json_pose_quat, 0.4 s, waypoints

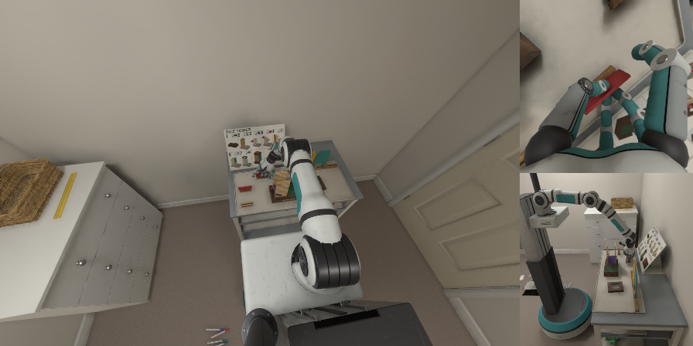R 701 58 49, -1 37 -93, 100 1 0, 6, tips 0 -6 146, 64 -21 147, 7 11 147, -8 11 146, -63 -21 147. Base. Camera 16 176 1050, 57 -9 -82, -15 -99 0
{"arm": {"position": [0.701, 0.058, 0.049], "rotation": [0.136, -0.692, -0.697, -0.133], "gripper": 0.006, "thumb": [0.000, -0.006, 0.146], "index": [0.064, -0.021, 0.147], "middle": [0.007, 0.011, 0.147], "ring": [-0.008, 0.011, 0.146], "little": [-0.063, -0.021, 0.147]}, "base": [0.000, 0.000, 0.000]}

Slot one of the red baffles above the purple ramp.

{"arm": {"position": [0.702, 0.057, 0.065], "gripper": 0.000, "thumb": [0.000, 0.003, 0.140], "index": [0.065, -0.021, 0.147], "middle": [0.004, 0.004, 0.143], "ring": [-0.006, 0.005, 0.144], "little": [-0.064, -0.021, 0.147]}}
